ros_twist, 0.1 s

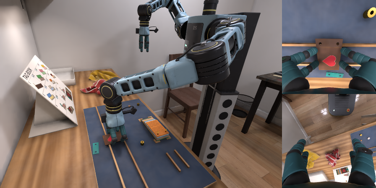R 352 -210 294, 0 0 -100, 0 100 0, 112, tips 19 -66 131, 19 66 131, -19 66 131, -19 -66 131. L 511 328 16, 1 0 -100, -34 94 -1, 49, tips 19 33 116, 19 -32 116, -19 -32 116, -19 33 116. Base. Camera 454 801 440, -8 -90 -43, -100 8 2

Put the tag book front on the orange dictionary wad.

right_twist: {linear: {x: 0.000, y: 0.000, z: 0.000}, angular: {x: 0.00, y: 0.00, z: 0.00}}
right_gripper: {position: 0.112}
right_thumb: {thumb_x: 0.000, thumb_y: 0.000, thumb_z: 0.000}
right_index: {index_x: 0.000, index_y: 0.000, index_z: 0.000}
right_middle: {middle_x: 0.000, middle_y: 0.000, middle_z: 0.000}
right_ring: {ring_x: 0.000, ring_y: 0.000, ring_z: 0.000}
left_twist: {linear: {x: -0.001, y: 0.001, z: -0.003}, angular: {x: 0.00, y: 0.00, z: 0.00}}
left_gripper: {position: 0.048}
left_thumb: {thumb_x: 0.000, thumb_y: 0.000, thumb_z: 0.000}
left_index: {index_x: 0.000, index_y: 0.020, index_z: -0.024}
left_middle: {middle_x: 0.000, middle_y: 0.000, middle_z: 0.000}
left_ring: {ring_x: 0.000, ring_y: 0.000, ring_z: 0.000}
cmd_vel: {linear: {x: 0.000, y: 0.000}, angular: {z: 0.00}}
